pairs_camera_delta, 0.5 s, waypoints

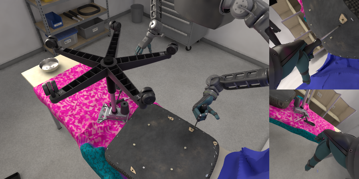R 73 -255 1490, 0 70 71, -81 42 -41, 96, tips 15 -12 123, 21 106 124, 4 106 125, -13 107 122. L 328 162 937, 11 83 -54, 97 -20 -12, 26, tips -23 6 113, 20 -36 72, 5 -34 70, -9 -28 66. Base. Camera 1023, 0 -70 -71

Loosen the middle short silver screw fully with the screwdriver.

R: position x=+0 y=+0 z=+0 rotation rx=+0.0 ry=+0.0 rz=-0.3 thumb thumb_x=+0 thumb_y=+0 thumb_z=+0 index index_x=+0 index_y=+0 index_z=+0 ring ring_x=+0 ring_y=+0 ring_z=+0 | L: position x=-4 y=-3 z=+9 rotation rx=+0.1 ry=-0.1 rz=+0.0 grip=-1 thumb thumb_x=+0 thumb_y=+0 thumb_z=+0 index index_x=+0 index_y=+0 index_z=-1 middle middle_x=+0 middle_y=+0 middle_z=-3 ring ring_x=+0 ring_y=+0 ring_z=-4 | base forward=+0 left=+1 turn_left=+0.0
